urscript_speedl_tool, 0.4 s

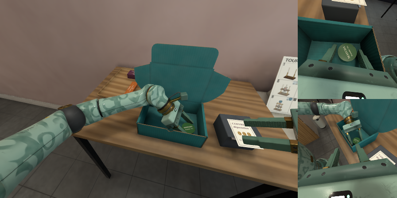R 251 258 166, -69 56 46, 56 0 83, 50. L 165 423 284, 72 62 -31, -40 1 -92, 65. Base. Head 14 42. Camera 454, 0 67 74, 100 0 0

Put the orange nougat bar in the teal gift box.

speedl(in_tool([0.000, 0.000, 0.000, 0.00, 0.00, 0.00]), a=5) # right
rq_move(139) # right
speedl(in_tool([0.068, -0.007, -0.115, 0.09, -0.04, -0.10]), a=5) # left
rq_move(112) # left
set_base([0.000, 0.000, 0.000])
set_head([0.00, 0.00])
